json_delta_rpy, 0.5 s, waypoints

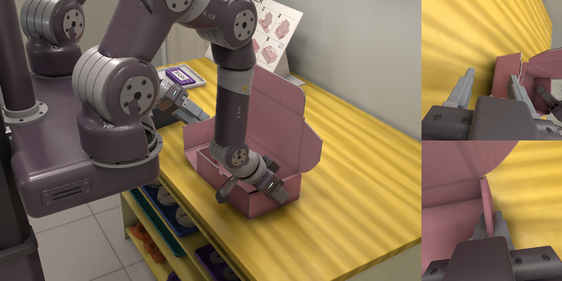R 445 -124 37, 65 3 -76, 5 -100 0, 13. L 418 224 77, 63 -45 -63, 4 -79 61, 58. Base. Camera -151 -862 737, 42 75 -51, 87 -49 -1

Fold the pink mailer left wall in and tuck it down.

{"right": {"position": {"x": 0.1, "y": 0.4, "z": 0.0}, "rotation": {"roll": -0.1, "pitch": 0.2, "yaw": -0.4}, "grip": 0.09}, "left": {"position": {"x": 3.3, "y": -48.5, "z": -24.1}, "rotation": {"roll": -18.8, "pitch": -1.4, "yaw": 0.2}, "grip": 0.70}, "base": {"forward": -0.2, "left": 0.6, "turn_left": 0.0}}
